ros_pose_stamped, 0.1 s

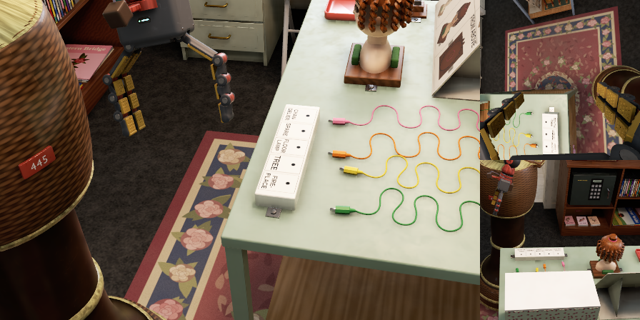R 394 117 237, 35 -21 -91, -88 -41 -24, 132. Camera 905 -325 723, -52 57 -64, 77 63 -7
pose: {position: {x: 0.3944, y: 0.1169, z: 0.2366}, orientation: {x: -0.814, y: 0.543, z: -0.207, w: 0.009}}
gripper: {position: 0.1319}

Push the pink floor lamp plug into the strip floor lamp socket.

pose: {position: {x: 0.3782, y: 0.1758, z: 0.2031}, orientation: {x: -0.743, y: 0.656, z: -0.113, w: 0.070}}
